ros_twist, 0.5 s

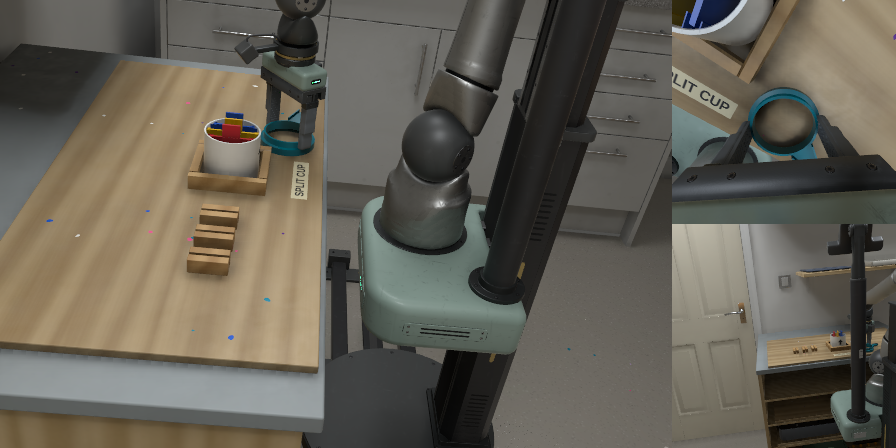R 284 -20 36, 0 0 -100, 63 -77 0, 78. Camera 267 1041 569, -6 -83 -55, -99 0 12

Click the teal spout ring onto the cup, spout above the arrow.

twist: {linear: {x: 0.004, y: 0.008, z: 0.116}, angular: {x: 0.00, y: 0.00, z: -0.59}}
gripper: {position: 0.068}
